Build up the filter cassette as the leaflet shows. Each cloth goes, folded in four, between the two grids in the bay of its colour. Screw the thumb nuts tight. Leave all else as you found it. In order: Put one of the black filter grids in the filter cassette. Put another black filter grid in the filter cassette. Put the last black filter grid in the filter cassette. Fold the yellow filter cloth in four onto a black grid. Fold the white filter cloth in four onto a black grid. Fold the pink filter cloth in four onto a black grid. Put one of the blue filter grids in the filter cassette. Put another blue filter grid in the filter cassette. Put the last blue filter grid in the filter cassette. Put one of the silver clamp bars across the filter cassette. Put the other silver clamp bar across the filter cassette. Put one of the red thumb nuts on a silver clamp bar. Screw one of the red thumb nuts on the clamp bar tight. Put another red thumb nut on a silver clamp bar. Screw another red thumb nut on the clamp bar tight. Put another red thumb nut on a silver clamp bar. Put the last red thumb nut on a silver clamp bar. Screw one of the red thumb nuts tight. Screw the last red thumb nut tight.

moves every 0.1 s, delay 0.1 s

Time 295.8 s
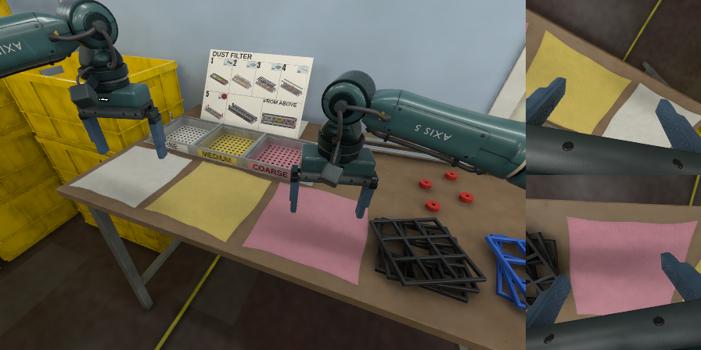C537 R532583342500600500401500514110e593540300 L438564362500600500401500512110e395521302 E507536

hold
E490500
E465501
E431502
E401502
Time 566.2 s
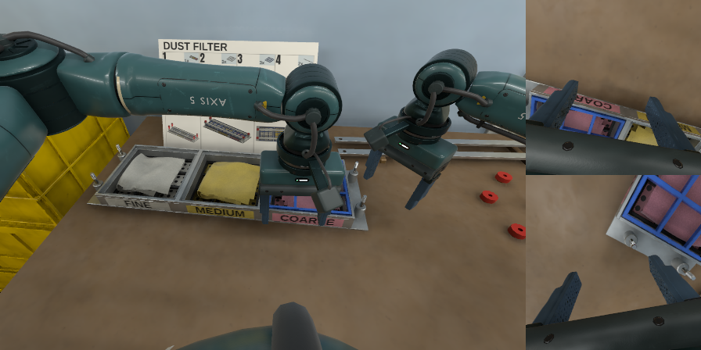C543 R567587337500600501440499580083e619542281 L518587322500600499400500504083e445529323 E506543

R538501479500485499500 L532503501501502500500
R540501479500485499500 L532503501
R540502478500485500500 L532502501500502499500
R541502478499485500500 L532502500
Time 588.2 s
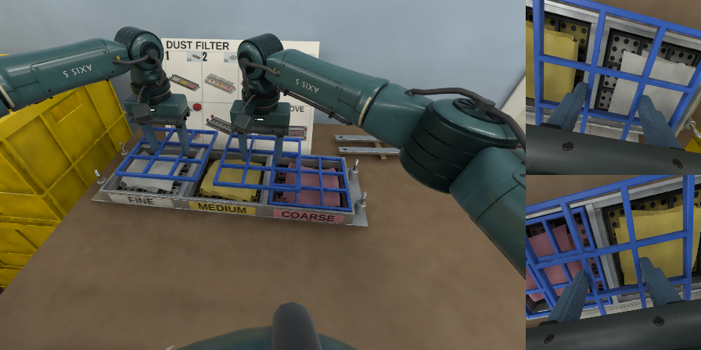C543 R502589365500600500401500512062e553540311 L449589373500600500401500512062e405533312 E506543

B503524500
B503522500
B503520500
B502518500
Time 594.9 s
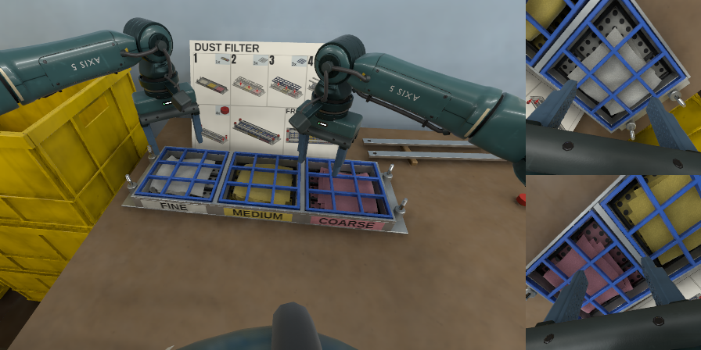C543 R536588357500600500420500560063e589542304 L454585373500600501414501449085e408532314 E506543

R540499491500514500500 L503496505500482500504
R540499491500515500500 L504497505500482500500
R541499491499515500497 L504497506500481500505
R541500491499515500500 L504498507500481500500
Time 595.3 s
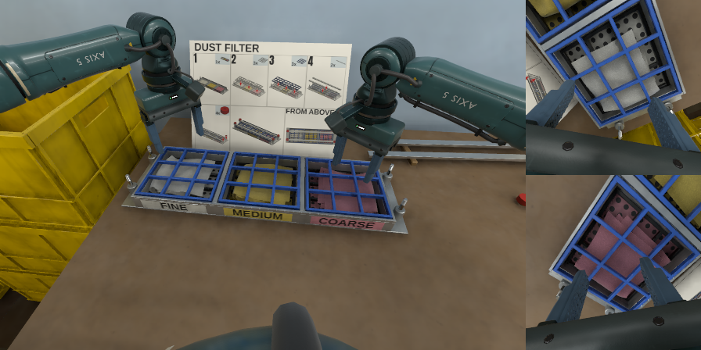C543 R553587352499600500435499576060e603543297 L456584375500600501431501428090e410532315 E506543

R541500491500515500500 L505498508500482500500
R541500490500514500500 L506498508500482500500
R541500490499514499497 L506498508500482500500
R540500490499515499500 L505498508500482500500
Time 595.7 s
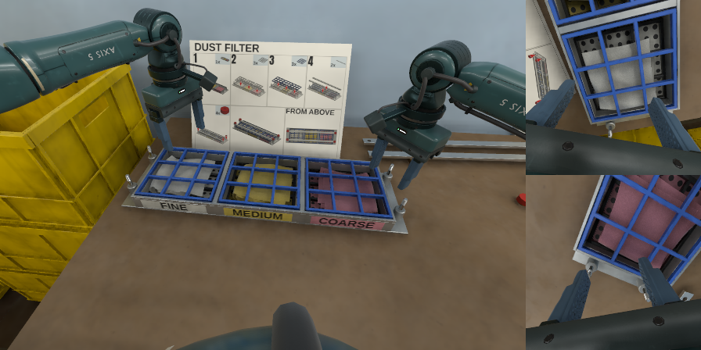C543 R571587348500600500453500588057e614543288 L458583379500600501452501412090e414531317 E506543

R540500491500515500500 L505498508500482500504
R540500490500514500500 L505499508500482500500
R539500489500514500497 L505499508500482500500
R538500489500514500500 L505500507500482500500
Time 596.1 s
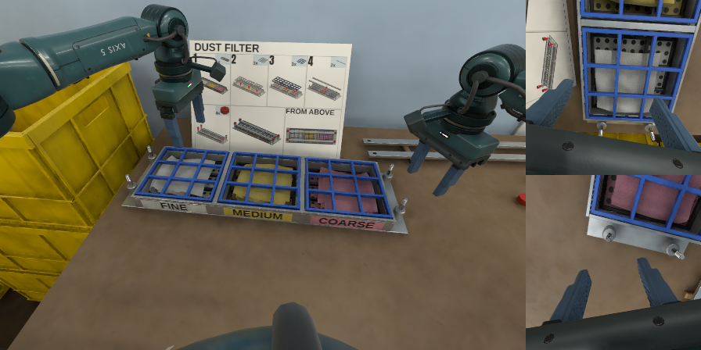C543 R587587343500600500472500596054e622543278 L460582382500600500477501403094e419531318 E506543

R538500489500514500500 L505500507500482499500
R538501489499513500500 L504500507501482498500
R538501489499513499497 L504500507502482496500
R538501488500513499500 L505500506503483496500e498497499
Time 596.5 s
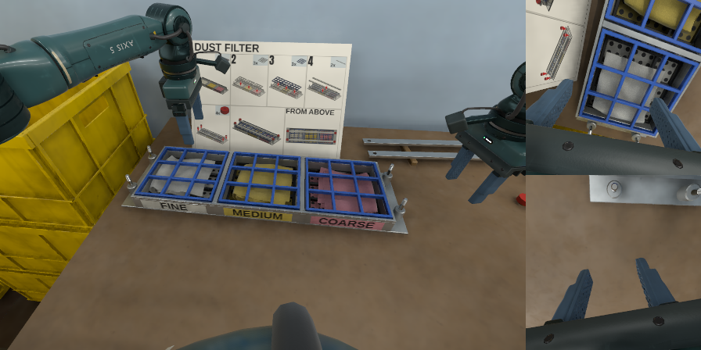C543 R603588339499600500492500600051e627542269 L462582385503600502504502400094e421531319 E506543

R538502488500513500500 L505499506503483496503
R538502488500513500500 L505498506503483496500
R538502488500513500500 L504499507503483495500
R537502487500513499500 L504500507503483495500
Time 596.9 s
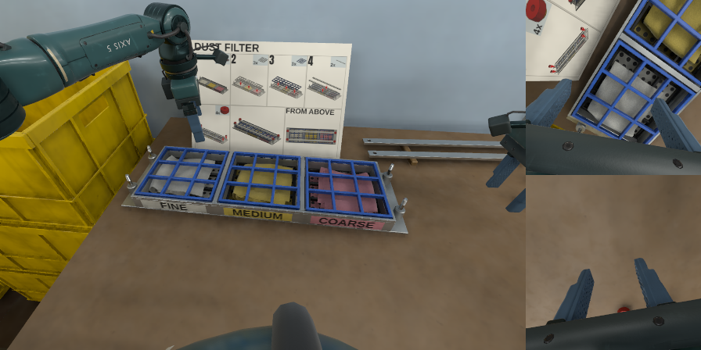C543 R619588333499600500511500599051e631542260 L464582387508599508529505404097e420530319 E506543

R537503487500513500497 L504500506502482495500
R537503487500513500500 L504500506502482496500
R538503486500513500500 L503500506503483496500
R537503486500513499500 L504500507503483496500
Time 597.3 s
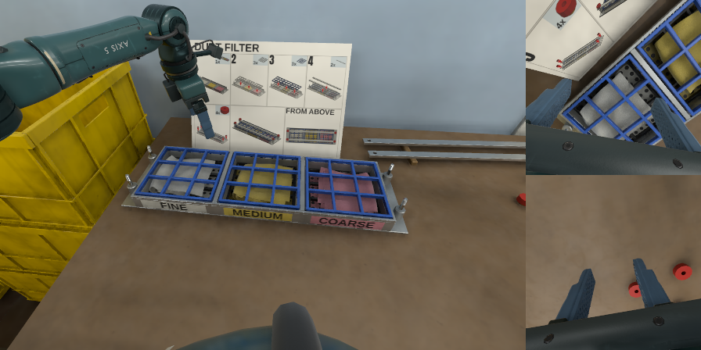C543 R633589328499600500528500596048e633542255 L465582390512598513550506414097e420531319 E506543

R537503486500513499500 L504500507503482495500
R537504486500513500500 L504500506502482495500
R537504486500513500496 L503499506503483496500
R537504486500512500500 L503499506503483496500
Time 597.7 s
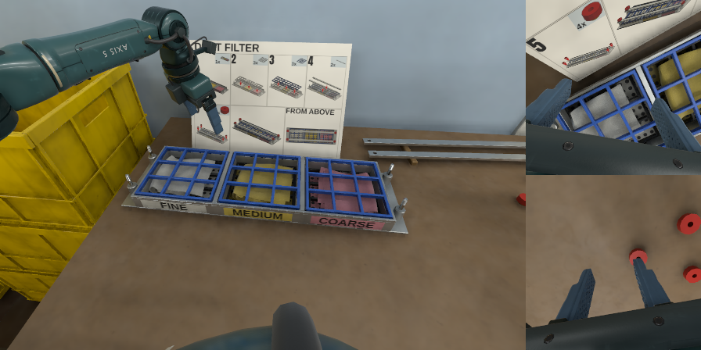C543 R650591321499600500548500588044e635541248 L467582393514597521573505432097e418531318 E506543

R537504486500512499500 L503500506503483496500
R537504485500513499500 L503500506502483496500
R535504485499513500500 L503500506502483496503
R530504488500511500500 L503500505502486496500
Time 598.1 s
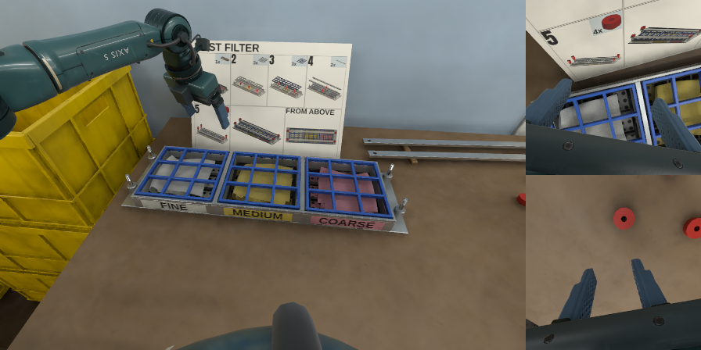C543 R664592316500600500561500579044e635541247 L468582395514595527586502449097e418531318 E506543

R523503491500508499500 L502500504502489497500
R516501493500505499500 L501500503501492498500
R510501496500503500500 L500499502501495499500
R505501499500502500500
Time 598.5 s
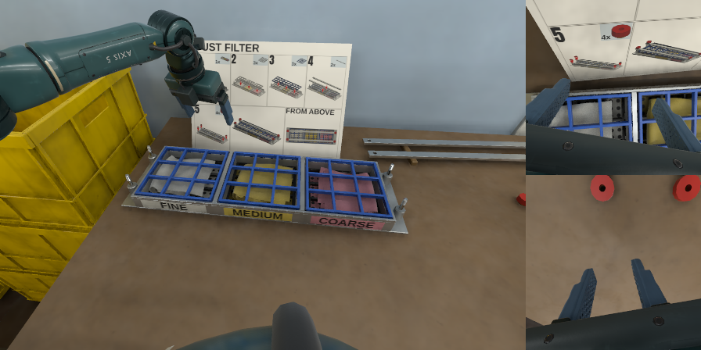C543 R673594312499600500569500572044e635542248 L469581397513594532593500464100e418531318 E506543

R501500500 L500500500
hold
hold
hold
B499497504
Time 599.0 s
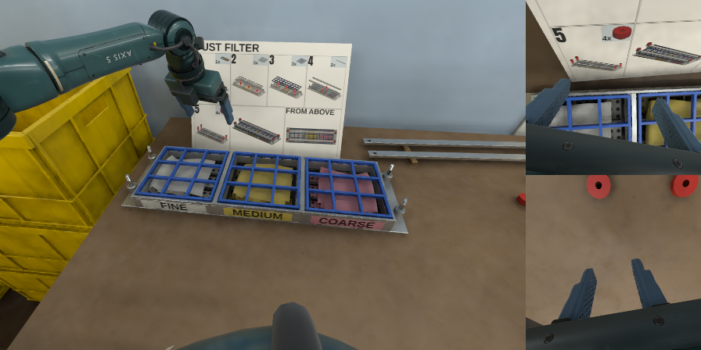C543 R673594312500600500570500571044e635542248 L469581397513594532593500464100e418531318 E506543

B496492511
B494485520
B491479528
B489473534
